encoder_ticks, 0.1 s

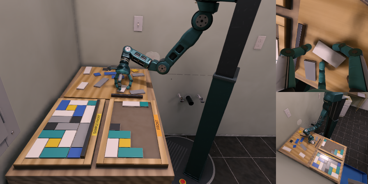R joints -13 24 86 59 -107 103, 451 222 35, -10 25 -96, 34 -90 -27, 67, tips 0 -42 153, 37 21 152, -36 21 152. Torso joints 663. Base. Camera -156 1027 565, 45 -75 -49, -84 -54 6
1896,2325,3024,2722,828,3222,67,0,-42,153,37,21,152,-36,21,152,663,0,0,2048

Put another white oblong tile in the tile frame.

1895,2323,3012,2718,835,3209,65,0,-39,153,35,20,152,-34,20,152,663,0,0,2048
